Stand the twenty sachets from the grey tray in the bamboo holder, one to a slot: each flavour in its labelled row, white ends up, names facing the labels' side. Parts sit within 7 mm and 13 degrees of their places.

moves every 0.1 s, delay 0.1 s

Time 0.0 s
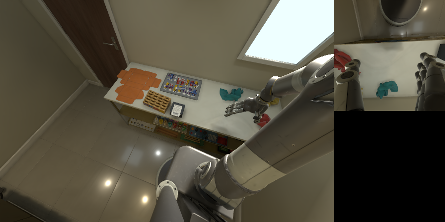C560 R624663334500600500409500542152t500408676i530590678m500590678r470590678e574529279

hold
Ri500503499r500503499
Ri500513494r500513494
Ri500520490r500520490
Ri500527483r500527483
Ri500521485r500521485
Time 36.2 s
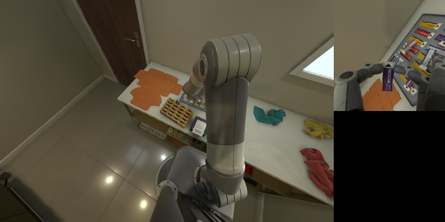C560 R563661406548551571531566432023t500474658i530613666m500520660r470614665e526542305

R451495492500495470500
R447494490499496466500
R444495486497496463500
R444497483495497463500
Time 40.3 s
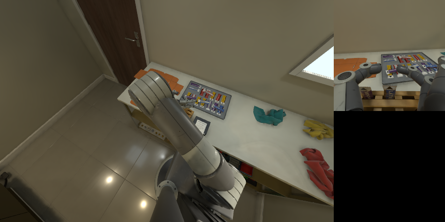C560 R530670385559523577579504439035t500470658i530624658m500528660r470624658e489562301

R548502508483501523500r500501499
R548503508484500523500
R549504508485500522500
R550506508485499521500
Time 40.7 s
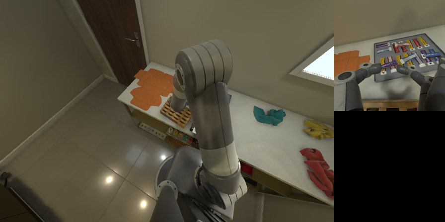C560 R552672388545559567575516435035t500470658i530624657m500528660r470625657e519542302

R550507509485497519500
R550508509485496516500
R548509509485495513500
R544510509485494511500
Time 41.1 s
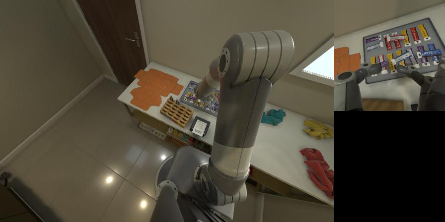C560 R576677392522583551573521434035t500470658i530624657m500528660r470625657e545538303

R543511509485492509500e516517522
R544514509483491507500e519524528
R546518509482490506500e521533533
R546521508481490505500e523541537
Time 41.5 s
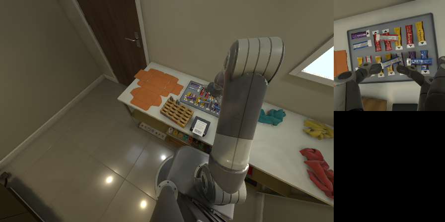C560 R595683395507595530579513440035t500470658i530624657m500528660r470625657e553548315

R542524508481490504500
R539527508482492503500
R533530507486495501500
R527531505491498500500
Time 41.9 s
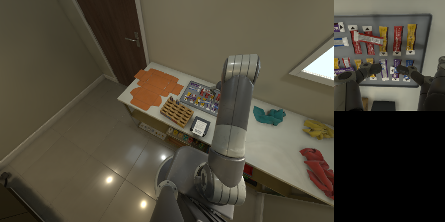C560 R613695398500600504586502448035t500470658i530624657m500528660r470625657e564571329

R517528503
R509523502499500500500
R503513501
hold
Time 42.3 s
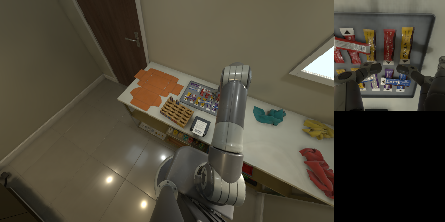C560 R618705398500600499586500449035t500470658i530624657m500528660r470625657e569582333

hold
R499499500
hold
hold
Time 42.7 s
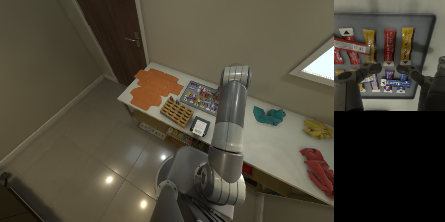C560 R618705399500600499586500449035t500470658i530624657m500528660r470625657e569581333

R501507501
R501513501501501500500
R501515501
R501512501
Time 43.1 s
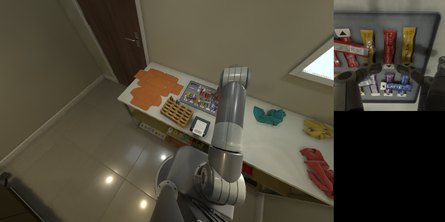C560 R618709399500600500585500448035t500470658i530624657m500528660r470625657e569583334

R500508500
hold
hold
Rt500505500m500495500
R500502499
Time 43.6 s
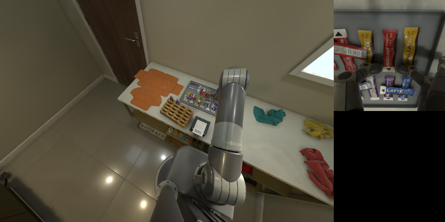C560 R619712399500600500585500448034t500470658i530624657m500528660r470625657e570585335

Rm500495500
R501502500t500503500m500495500
Rt500503500m500495500
R500502500t500499500m500499500
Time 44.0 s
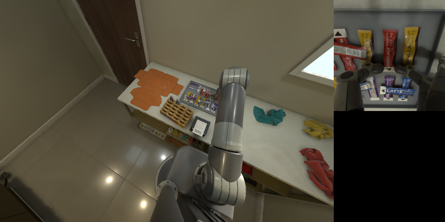C560 R619712399500600501585501448025t500474658i530624657m500522660r470625657e570586335

Rt500500499i500496503m500498499r500495504
Ri500493506r500494505
Rt500501499i500493506m500497499r500493506
Rt500501500i500494505r500493505
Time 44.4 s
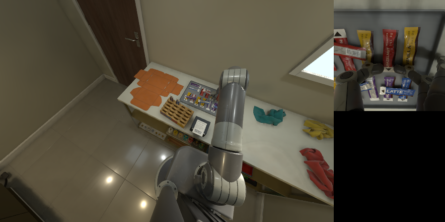C560 R619712399500600500585500448023t500474657i530621660m500521660r470621660e570586335

hold
Ri500497502r500495503
hold
R499499500
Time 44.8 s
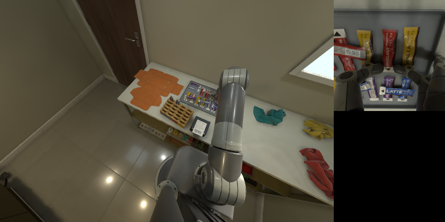C560 R619712399500600500585500448023t500474658i530615664m500520660r470616663e570586335

R499493500
R494486504500499500500
R485479509500498500500
R471481517498496501500
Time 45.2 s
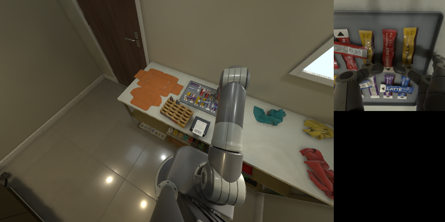C560 R618709400500600501586500449023t500474658i530614665m500520660r470615664e569584334

R455489527495494500500
R445496533494494498500
R441498535496496497500
R441499534499499497500
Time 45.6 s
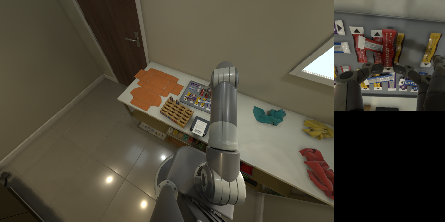C560 R600703411501600495589497455023t500474658i530614665m500520660r470613665e559587337

R445499532501503496500
R453503527503505497500
R463511521503505499500
R479516513502504500500
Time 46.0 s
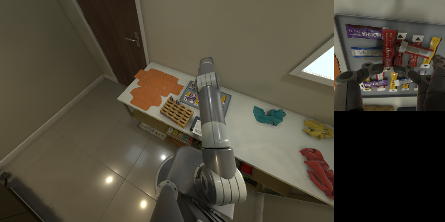C560 R574704426506600495587492452023t500474658i530614665m500520660r470613665e545600341

R492517505
R499512501
R501505500501500501500
hold
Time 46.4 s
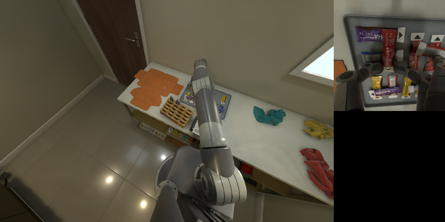C560 R570710428506600496586493449023t500474658i530614665m500520660r470613665e545604342

hold
hold
Ri500499501m500499500
R500499500t500501500
Rt500499500i500499500m500501500
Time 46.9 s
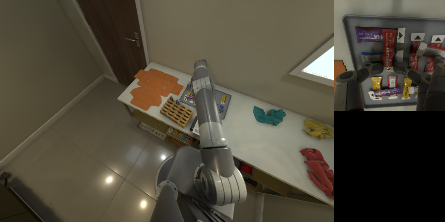C560 R570710428506600497586493449023t500474658i530615665m500520660r470613665e545604342

R500498500t500497500i500499500m500502500
R501495500t500496500i500500499m500504500
R501491500t500495500i500501500m500505500
R500483500500498500500t500497500i500505497m500506500r500505496
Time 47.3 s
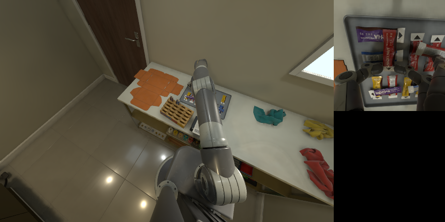C560 R570709428505600497586494449028t500471658i530614665m500523660r470613665e545602341

R500478500500493501500t500499500i500507495r500508495
R500483499499479501500i500507494r500509494
R500491499497466502500i500506495r500506496
R500496500497461502500
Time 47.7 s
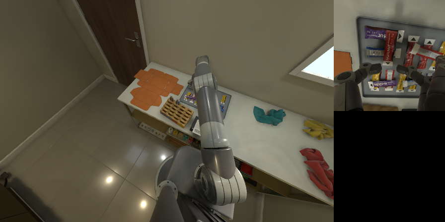C560 R570701428505600497595494471035t500469658i530622659m500528660r470623659e546597341

R500496501498460503500
R500496500498460503500r500501499
R500496500498461502500r500501499
R500497500499462502500
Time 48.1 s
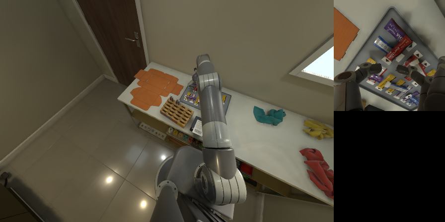C560 R570700429503600496597498525035t500469658i530624657m500528660r470624658e549596340

R500496499499463503500
R499496499499463503500
R499496500500462502500
R499497499500462502500
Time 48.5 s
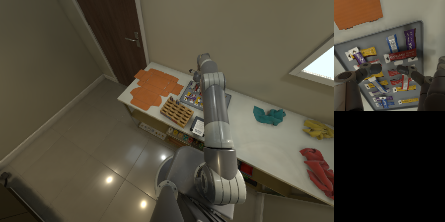C560 R570698428502600496561502579035t500469658i530624657m500528660r470624657e553593340

R499498499500462502500
R499499500500462502500
R499501500500462502500
R500503499501462502500
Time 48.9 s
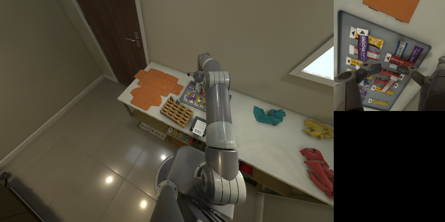C560 R569697428501600497506503600035t500469658i530624657m500528660r470625657e556592339

R500503499501462501500
R500503500501462501500
R500504500502461501500
R500505499502461501500
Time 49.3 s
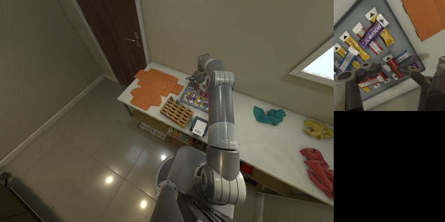C560 R569698428500600499455501589035t500469658i530624657m500528660r470625657e559591338

R500505499502463501500
R500510500501475501500
R500514500500488500500
R501510500500496500500
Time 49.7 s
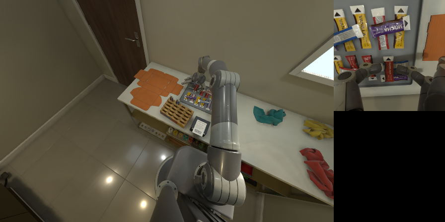C560 R569701428498600501416498555035t500469658i530624657m500528660r470625657e563591338

R500503500
hold
hold
R499507500
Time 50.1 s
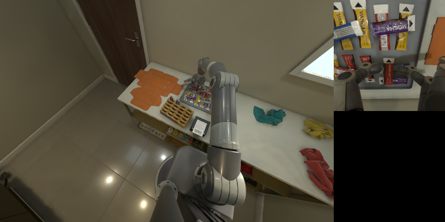C560 R569704428498600501414498552035t500469658i530624657m500528660r470625657e563593338

R498513500501499500500
R499516500
R500513500
R500507500
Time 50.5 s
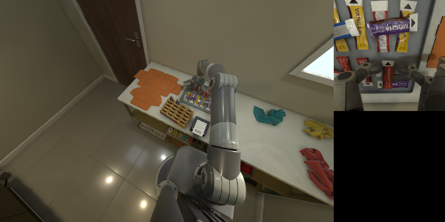C560 R568709428498600501414498551035t500469658i530624657m500528660r470625657e563596339

R500502500
hold
hold
Rt500505500m500495500
hold
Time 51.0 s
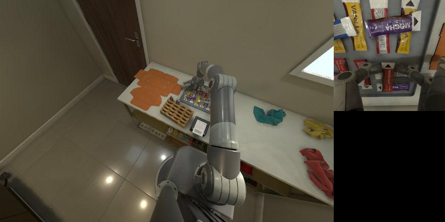C560 R569711428498600502414498551033t500470658i530624657m500527660r470625657e563597339

Rt500505500m500495500
Rm500495500
Rt500503500m500495500
Rt500498500m500499500
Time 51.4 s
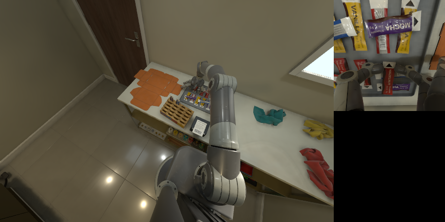C560 R569711428498600502414498551024t500474658i530624657m500522661r470625657e563597339

Rt500500499i500497502m500498499r500497502
Ri500495504r500494505
Rt500502499i500493505m500497499r500493506
Ri500494505
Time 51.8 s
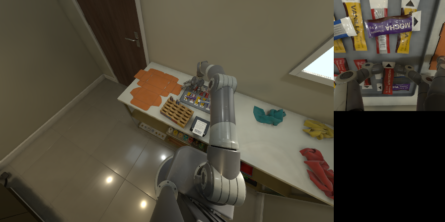C560 R569711428498600502414498551024t500474658i530619661m500521660r470619661e563597339

Ri500495504r500495504
Ri500496503r500496503
hold
R500498500r500498501
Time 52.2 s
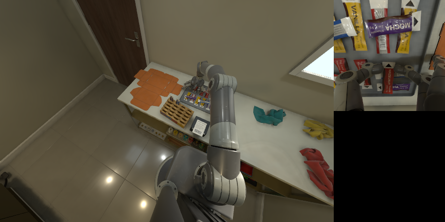C560 R569711428498600502414498551024t500474658i530614665m500521660r470614665e563597339

R500493500
R499484499
R498474497500499499500
R496465495499493494500
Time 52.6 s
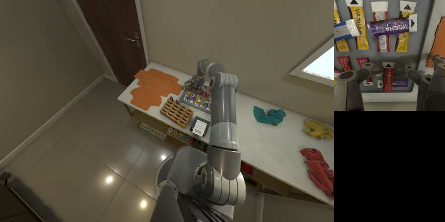C560 R568704428499600502414498550023t500474658i530614665m500520660r470613666e563591338

R493459492499484486500
R491458490498478480500
R490461488496475476500
R489467488494474474500
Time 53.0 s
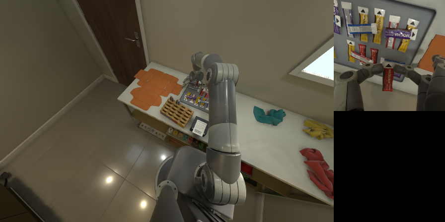C560 R566688424520598502406519527023t500474658i530614665m500520660r470613666e554579335

R488470487493474473500
R488470484492474473500
R487471482491475474500
R486474480490476474500
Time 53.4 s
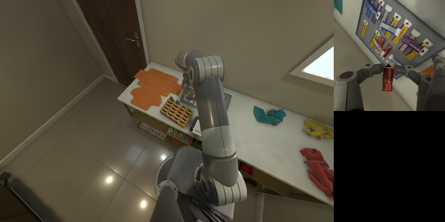C560 R562675418554584508418555486023t500474658i530614665m500520660r470613666e534568329

R485477479489476473500
R484479477488476473500
R484481475487477474500
R484483474486478474500
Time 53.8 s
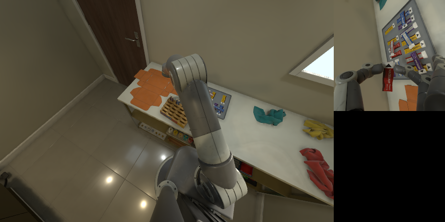C560 R555664408577560520455574450023t500474658i530614665m500520660r470613666e516561319

R484486473486478473500
R483488473485479473500
R483489472485480473500
R484491472485480473500
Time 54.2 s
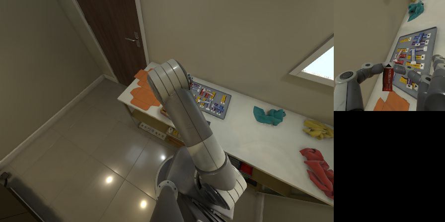C560 R548657397586534538505568427023t500474658i530614665m500520660r470613666e501559309

R484493471485480473500
R484494471484481472500
R484496471484481472500
R484500470484481472500
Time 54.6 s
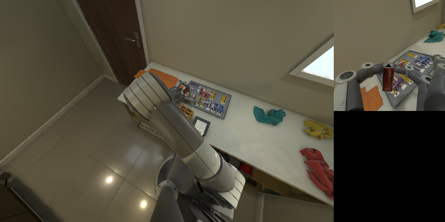C560 R540654383578510561556531423023t500474658i530614665m500520660r470613666e484560294

R483504469484482472500
R485512472484484476500
R488523477486488481500
R493528486490493488500
